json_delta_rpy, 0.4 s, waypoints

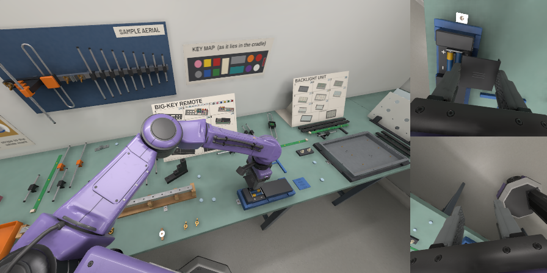R 331 -540 1093, 0 0 -100, -98 18 0, 50. L 488 -99 931, 0 -1 -100, 87 49 0, 57. Base. Head 14 46. Camera 129 19 1521, 68 17 -72, 25 -97 0

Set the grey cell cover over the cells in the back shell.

{"right": {"position": {"x": -0.3, "y": 0.0, "z": 0.1}}, "left": {"position": {"x": -33.6, "y": -17.4, "z": -1.2}, "rotation": {"roll": -3.6, "pitch": -2.0, "yaw": -0.3}, "grip": 0.56}}
